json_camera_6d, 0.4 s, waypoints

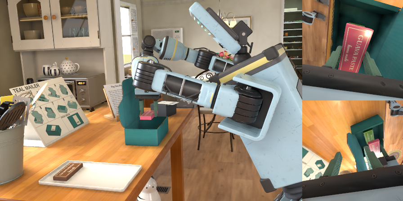R -40 -93 1633, -12 98 -19, 91 3 -42, 56. L -9 61 1473, 4 98 19, -97 -1 26, 51. Base. Camera 1365, -5 -98 -19
{"right": {"position": [-0.040, -0.093, 1.633], "rotation": [0.399, 0.219, 0.890, 0.909, 0.031, -0.415], "gripper": 0.056}, "left": {"position": [-0.009, 0.061, 1.473], "rotation": [-0.258, 0.194, -0.947, -0.965, -0.006, 0.262], "gripper": 0.051}, "base": [0.000, 0.000, 0.000]}

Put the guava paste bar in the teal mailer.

{"right": {"position": [-0.040, -0.093, 1.633], "rotation": [0.399, 0.219, 0.890, 0.909, 0.031, -0.415], "gripper": 0.056}, "left": {"position": [-0.009, 0.080, 1.476], "rotation": [-0.257, 0.197, -0.946, -0.965, -0.009, 0.261], "gripper": 0.038}, "base": [0.000, 0.000, 0.000]}
